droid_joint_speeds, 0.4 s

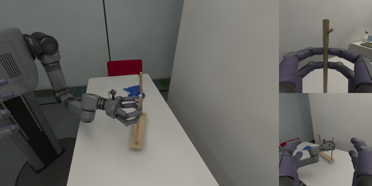R joints 7 15 13 125 -85 82 -133, 497 -87 484, 29 95 -7, 96 -29 -1, 151, tips 22 -87 176, 22 87 176, -22 87 176, -22 -87 176. L joints -7 1 -12 113 -62 -36 146, 703 266 288, 94 32 -5, 32 -95 -3, 7, tips 22 13 154, 22 -13 154, -22 -12 154, -22 14 154. Torso joints 652. Camera 929 -126 699, -44 71 -56, 84 53 2

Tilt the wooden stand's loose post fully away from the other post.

[0.00, 0.00, 0.00, 0.00, 0.00, 0.00, 0.00, 0.00, 0.000, 0.000, 0.000, 0.000, 0.000, 0.000, 0.000, 0.000, 0.000, 0.000, 0.000, 0.000, -0.41, -0.16, -0.07, 0.29, -0.65, -0.33, 0.34, 1.00, 0.000, 0.000, 0.000, 0.000, 0.000, 0.000, 0.000, 0.000, 0.000, 0.000, 0.000, 0.000, -0.001]
